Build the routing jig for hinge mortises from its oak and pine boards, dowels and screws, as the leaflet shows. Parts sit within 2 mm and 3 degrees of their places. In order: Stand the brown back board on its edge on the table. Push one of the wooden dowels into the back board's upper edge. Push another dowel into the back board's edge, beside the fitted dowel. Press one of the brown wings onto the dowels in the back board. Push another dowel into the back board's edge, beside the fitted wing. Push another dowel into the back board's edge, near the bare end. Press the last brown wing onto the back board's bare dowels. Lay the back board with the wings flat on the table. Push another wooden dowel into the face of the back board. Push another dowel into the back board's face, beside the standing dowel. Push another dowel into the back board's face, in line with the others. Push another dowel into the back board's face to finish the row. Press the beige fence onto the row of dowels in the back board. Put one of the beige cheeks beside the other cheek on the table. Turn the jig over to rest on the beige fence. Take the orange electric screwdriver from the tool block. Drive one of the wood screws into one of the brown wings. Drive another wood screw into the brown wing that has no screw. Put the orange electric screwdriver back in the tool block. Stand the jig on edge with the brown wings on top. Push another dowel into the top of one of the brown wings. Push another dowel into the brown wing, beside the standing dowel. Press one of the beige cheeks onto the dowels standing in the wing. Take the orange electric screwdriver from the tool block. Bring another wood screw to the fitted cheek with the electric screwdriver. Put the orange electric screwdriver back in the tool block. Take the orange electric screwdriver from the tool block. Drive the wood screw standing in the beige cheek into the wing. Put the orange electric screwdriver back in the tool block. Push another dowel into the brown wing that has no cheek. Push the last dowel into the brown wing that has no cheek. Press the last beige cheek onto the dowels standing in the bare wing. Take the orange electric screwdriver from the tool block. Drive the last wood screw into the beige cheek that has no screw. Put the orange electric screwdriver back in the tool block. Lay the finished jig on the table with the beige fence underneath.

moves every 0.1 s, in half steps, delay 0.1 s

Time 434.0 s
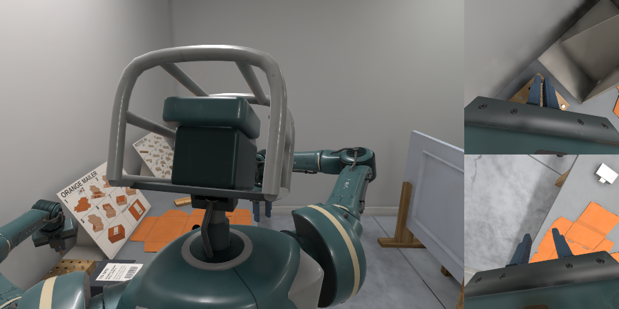C518 R526638479500600499418500442041e586574435 L354649460475587543586500550006e378595362

L500414500
L500422500
L500438500
L500454500
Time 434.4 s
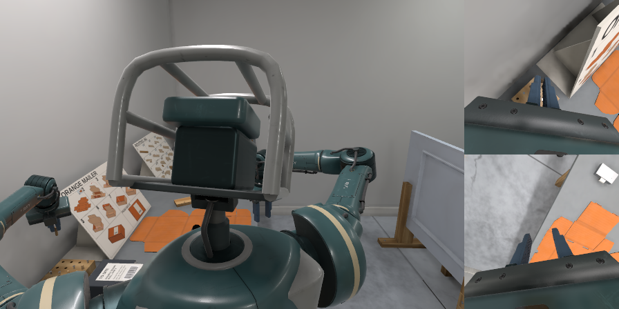C518 R526638479500600499418500442041e586574435 L354631460475587543586500551006e378587362

L501476501
hold
L500500500
hold
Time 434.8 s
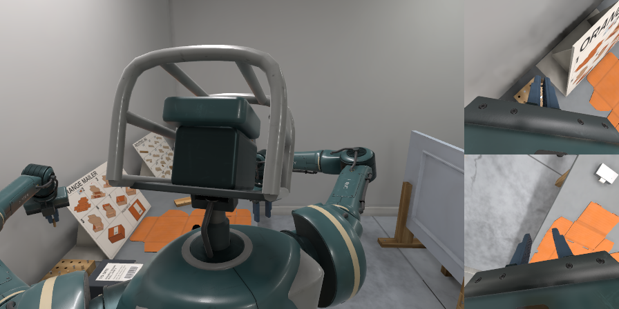C518 R526638479500600499418500442041e586574435 L354625460475587543586500551006e379584362

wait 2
B499499500
B496496501
B492491503
B488486505
B484482507
